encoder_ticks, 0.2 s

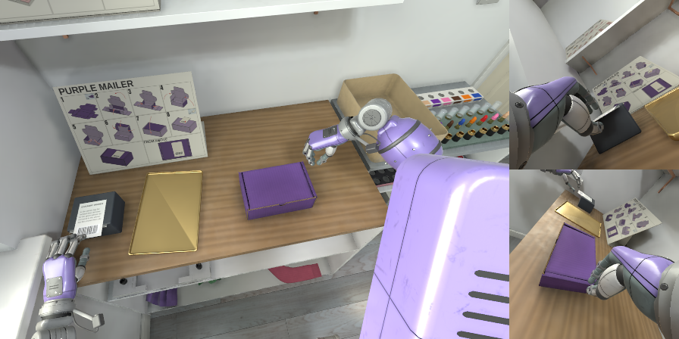R joints 108 37 -56 77 93 -79 -35, 612 -134 924, 0 0 -100, 36 93 0, 4, tips 15 37 125, 21 56 125, 4 56 126, -12 57 122. L joints -2 61 30 88 17 22 49, 510 553 886, 85 -2 -53, -53 1 -85, 28, tips 15 -26 125, 21 -69 126, 4 -68 126, -13 -69 121. Torso joints 320. Base. Camera 199 154 1548, 56 -13 -82, -22 -98 0
3275,2470,1410,2919,3102,1145,1650,4,15,37,125,21,56,125,4,56,126,-12,57,122,2028,2742,2386,3055,2237,2301,2610,28,15,-26,125,21,-69,126,4,-68,126,-13,-69,121,320,0,0,2048

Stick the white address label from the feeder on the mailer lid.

3275,2470,1410,2920,3102,1145,1651,4,15,37,125,21,57,125,4,56,125,-12,57,122,2113,2756,2308,3015,2242,2298,2598,18,15,-31,125,21,-63,126,4,-62,126,-13,-65,121,320,0,0,2048
